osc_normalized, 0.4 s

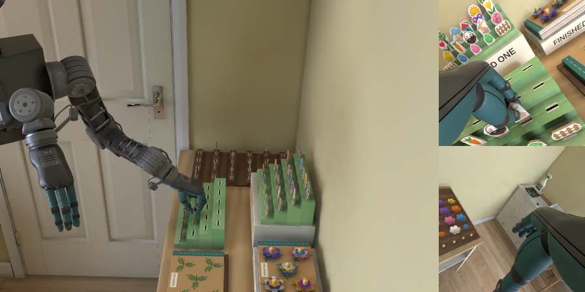R 611 69 463, 0 0 -100, 100 0 0, 96, tips 15 -12 123, 21 106 124, 4 106 125, -13 107 122. L 333 503 92, 6 11 -99, -46 -88 -12, 0, tips 15 -39 124, 24 -52 125, 6 -53 125, -10 -43 55. Base. Camera 1518 -62 1151, -74 41 -53, 48 88 1

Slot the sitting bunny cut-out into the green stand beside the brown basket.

[0.000, 0.000, 0.000, 0.000, 0.000, 0.000, -1.00, 0.000, 0.000, 0.000, 0.000, 0.000, 0.000, 0.000, 0.000, 0.000, 0.000, 0.000, 0.000, 0.004, 0.002, -0.059, 0.000, 0.000, 0.000, 1.00, 0.000, 0.000, 0.000, 0.000, 0.000, 0.000, 0.000, 0.000, 0.000, 0.000, 0.000, 0.000, 0.000, 0.000, 0.000]
